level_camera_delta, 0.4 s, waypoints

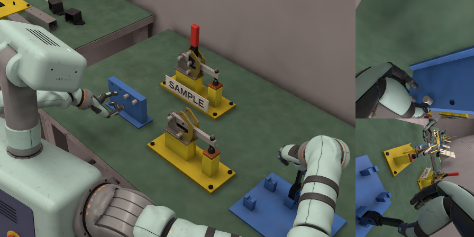R 308 861 826, 34 88 33, -70 0 72, 38, tips 13 14 104, 18 65 105, 4 65 105. L -181 939 1189, 67 7 74, -42 -79 45, 19, tips 12 -17 105, 13 -62 105, 5 -36 62. Base. Camera 1034, 1 65 76, 100 -1 0

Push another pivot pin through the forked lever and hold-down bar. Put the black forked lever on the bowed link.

R502506501500499500499t500502500i500498500m500499500 L502500503500500500499t500498500i500502500m500500500 B500500500
